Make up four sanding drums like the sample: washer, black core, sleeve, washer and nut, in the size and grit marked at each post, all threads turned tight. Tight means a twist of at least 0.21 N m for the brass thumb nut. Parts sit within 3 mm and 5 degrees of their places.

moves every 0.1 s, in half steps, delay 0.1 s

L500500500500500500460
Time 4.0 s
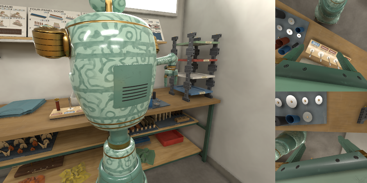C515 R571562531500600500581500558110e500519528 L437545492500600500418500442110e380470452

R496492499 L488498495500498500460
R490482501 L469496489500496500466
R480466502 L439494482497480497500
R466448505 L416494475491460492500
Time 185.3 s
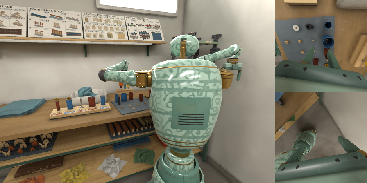C515 R678548508501600501600500492110e615521529 L478575568499600500476500597042e444536505

L618514573501440497500
L616528572502442499500
L608542566502450499500
L600552560502462499500
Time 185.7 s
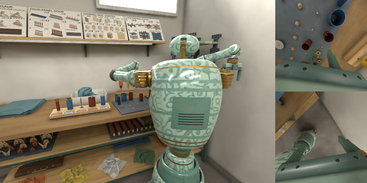C515 R678549508501600501600500492110e615521529 L502580583499600499440500580042e462540524

L574548545502476499500e569520545
L548534531
L525518517
L509508508
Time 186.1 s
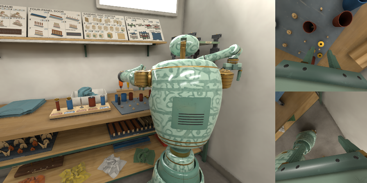C515 R678549508501600501600500492110e615521529 L514588590500600499431500573042e473543531

L501502504
hold
hold
L499500498
hold
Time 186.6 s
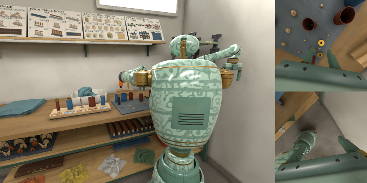C515 R678549508500600501600500492110e615521529 L514588591500600500432500573042e473544531

hold
hold
L500520500
L498546501
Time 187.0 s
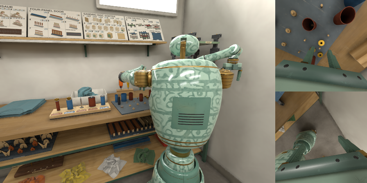C515 R678548508500600501600500492110e615521529 L514590591500600500432500573042e473544531

L498572501
L497584499
L499574498
L499552498
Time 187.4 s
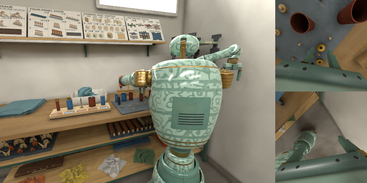C515 R678549508500600501600500492110e615521529 L514606591500600500432500573042e474553530

L502528499
L502514499500500500480
hold
hold
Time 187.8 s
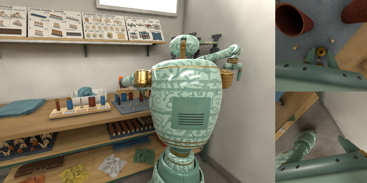C515 R678549508500600501600500492110e615521529 L514610591500600500432500573029e474555530

L499500498
L499496498
L499480498
L499456498500500500490
L500420500
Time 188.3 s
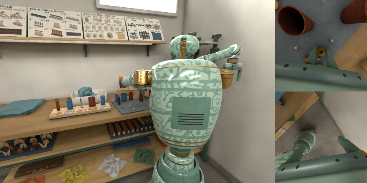C515 R678549508500600501600500492110e615521529 L514606591500600500431500573029e474553530

L499392498
L486384490500496500500
L468398479500490500500
L434426460500478500500
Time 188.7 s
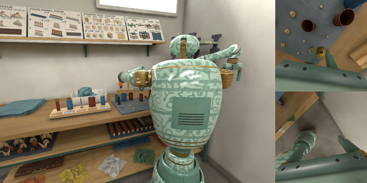C515 R678549508500600501600500492110e615521529 L511584589500600500429500571029e470541530

L408450444498466501500
L390466433497460499500
L387474430497458499500
L384484428498458501500
